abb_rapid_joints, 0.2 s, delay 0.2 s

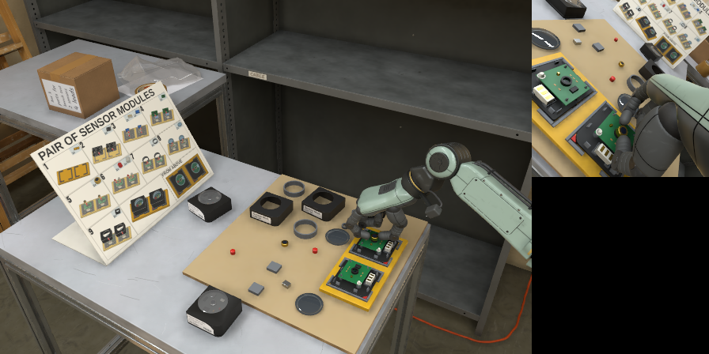R joints 34 -2 108 21 -75 -35, 502 -186 36, 0 -1 -100, 100 1 0, 6, tips 17 39 127, 26 74 127, 8 54 76, -14 52 67. Torso joints 832. Base. Camera 416 695 829, 30 -76 -58, -94 -34 -3
MoveAbsJ [34.3,-1.9,107.8,20.5,-75.0,-34.6], vmax, fine, tool0;
g_MoveTo 5.8;
Set_thumb [16.6,39.1,126.6];
Set_index [25.8,74.1,127.4];
Set_middle [8.4,53.9,76.1];
Set_ring [-14.2,52.2,67.3];
Set_torso [831.9];
Set_base [0.0,0.0,0.0];

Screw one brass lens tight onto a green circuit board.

MoveAbsJ [38.8,5.7,99.2,33.9,-89.2,-63.6], vmax, fine, tool0;
g_MoveTo 5.7;
Set_thumb [17.0,39.0,126.6];
Set_index [26.0,73.2,128.3];
Set_middle [8.3,53.4,76.9];
Set_ring [-14.2,52.0,67.6];
Set_base [-0.1,0.0,0.0];
